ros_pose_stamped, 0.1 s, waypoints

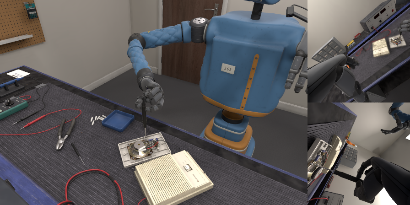R 656 -179 153, 99 10 -9, -7 96 26, 0, tips 17 34 108, 25 55 109, 6 45 63, -14 43 56. L 439 201 280, 0 0 -100, -100 0 0, 96, tips 17 13 122, 29 -106 123, 6 -107 125, -18 -107 121. Camera 1105 159 548, -69 -46 -55, -55 83 0
right_pose: {position: {x: 0.6557, y: -0.1785, z: 0.1525}, orientation: {x: 0.061, y: 0.737, z: 0.121, w: 0.662}}
right_gripper: {position: 0.0000}
right_thumb: {thumb_x: 0.0174, thumb_y: 0.0338, thumb_z: 0.1081}
right_index: {index_x: 0.0247, index_y: 0.0551, index_z: 0.1090}
right_middle: {middle_x: 0.0056, middle_y: 0.0447, middle_z: 0.0628}
right_ring: {ring_x: -0.0136, ring_y: 0.0432, ring_z: 0.0564}
left_pose: {position: {x: 0.4386, y: 0.2008, z: 0.2804}, orientation: {x: 0.707, y: -0.707, z: -0.001, w: 0.000}}
left_gripper: {position: 0.0960}
left_thumb: {thumb_x: 0.0169, thumb_y: 0.0126, thumb_z: 0.1220}
left_index: {index_x: 0.0291, index_y: -0.1060, index_z: 0.1235}
left_middle: {middle_x: 0.0056, middle_y: -0.1069, middle_z: 0.1246}
left_ring: {ring_x: -0.0180, ring_y: -0.1070, ring_z: 0.1210}

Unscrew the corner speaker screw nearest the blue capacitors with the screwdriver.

right_pose: {position: {x: 0.6565, y: -0.1790, z: 0.1522}, orientation: {x: 0.101, y: 0.735, z: 0.083, w: 0.666}}
right_thumb: {thumb_x: 0.0193, thumb_y: 0.0400, thumb_z: 0.1059}
right_index: {index_x: 0.0237, index_y: 0.0471, index_z: 0.1036}
right_middle: {middle_x: 0.0056, middle_y: 0.0447, middle_z: 0.0627}
right_ring: {ring_x: -0.0135, ring_y: 0.0433, ring_z: 0.0564}
left_pose: {position: {x: 0.4387, y: 0.2013, z: 0.2802}, orientation: {x: 0.707, y: -0.707, z: -0.001, w: 0.000}}
